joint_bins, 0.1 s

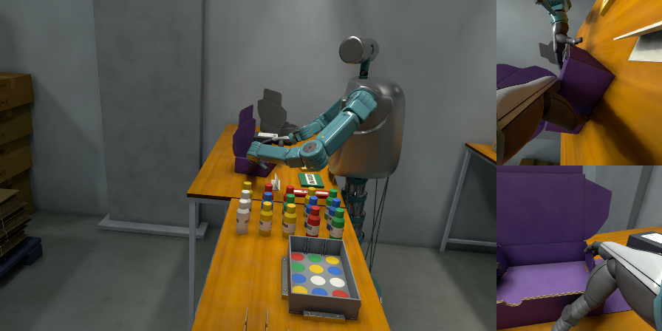R joints 39 31 -77 117 -15 -73 128, 453 -33 50, 39 57 -73, 87 -49 9, 96, tips 15 -32 110, 23 124 111, 3 130 109. L joints 42 46 -53 86 104 -42 -93, 511 171 22, 44 -24 -87, 6 97 -24, 5, tips 16 -37 123, 20 -56 124, 4 -59 124. Torso joints 378. Base. Camera 132 1799 658, 21 -91 -34, -97 -25 6

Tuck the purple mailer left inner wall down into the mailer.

128 128 128 128 128 128 128 255 128 127 127 127 129 128 128 128 128 122 129 131 131 128 136 121 0 127 131 129 128 126 129 128 127 129 128 128 128 128
